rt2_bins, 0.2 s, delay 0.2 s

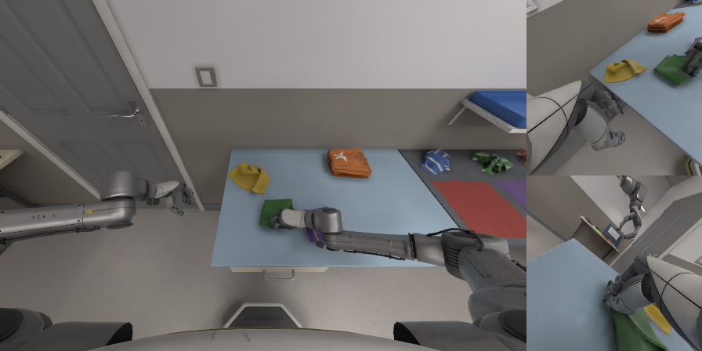R 477 -56 787, 19 43 -88, 15 88 45, 0, tips 17 43 135, 26 50 134, 6 53 136, -11 51 131. L 485 292 929, -15 -17 -97, -94 33 8, 36, tips 14 -25 134, 25 -77 136, 6 -77 135, -11 -77 132. Base. Head 0 48. Camera 133 1 1498, 67 0 -74, 0 -100 0

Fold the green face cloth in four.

0 129 127 137 122 131 131 255 128 128 128 128 128 128 128 128 128 128 128 128 128 128 128 128 128 128 167 128 128 128 128 128 128 128 128 128 128 128 128 128 128 128 128 128
